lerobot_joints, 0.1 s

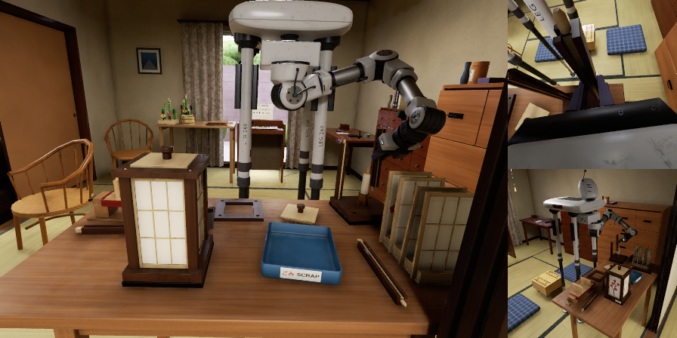R joints -104 110 112 118 67 111 -16, 341 305 189, -77 -12 -63, -16 99 0, 19. Torso joints 682. Base. Camera 1226 -129 386, -96 1 -27, 1 100 3
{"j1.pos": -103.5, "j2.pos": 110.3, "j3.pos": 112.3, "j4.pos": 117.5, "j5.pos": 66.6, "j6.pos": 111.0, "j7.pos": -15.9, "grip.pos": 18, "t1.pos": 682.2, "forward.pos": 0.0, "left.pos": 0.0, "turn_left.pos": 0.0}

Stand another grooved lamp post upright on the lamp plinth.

{"j1.pos": -101.1, "j2.pos": 111.3, "j3.pos": 117.3, "j4.pos": 118.6, "j5.pos": 68.2, "j6.pos": 108.9, "j7.pos": -14.5, "grip.pos": 1, "t1.pos": 682.8, "forward.pos": 0.0, "left.pos": 0.0, "turn_left.pos": 0.0}
